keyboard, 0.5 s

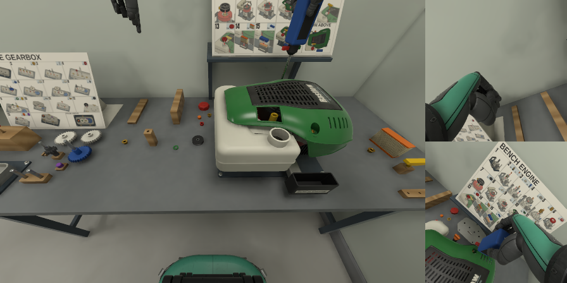R 213 38 454, -1 100 1, -19 -1 98, 35, tips 15 21 124, 21 71 126, 4 71 126, -13 71 122, -28 66 109. L -250 104 595, -12 98 18, 22 20 -96, 0, tips 21 -44 80, 17 -48 125, 6 -43 74, -10 -40 66, -22 -39 60. Base. Head 0 35. Camera 446, 0 75 66, 100 0 0

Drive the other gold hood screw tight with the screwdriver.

R> f2 x15
